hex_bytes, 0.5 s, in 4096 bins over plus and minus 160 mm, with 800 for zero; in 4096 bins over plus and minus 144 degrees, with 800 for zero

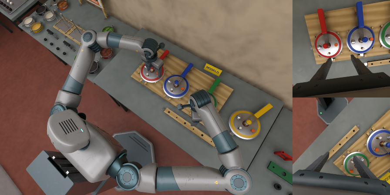R 150 949 259, 0 100 1, 2 -1 100, 100. L -64 948 555, 1 100 1, 78 0 -63, 80. Base. Camera 1961, -11 92 37, 99 12 0

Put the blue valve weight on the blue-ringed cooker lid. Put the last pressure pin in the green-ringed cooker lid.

8058028038008008003847185FE80A7FF803800386800800800
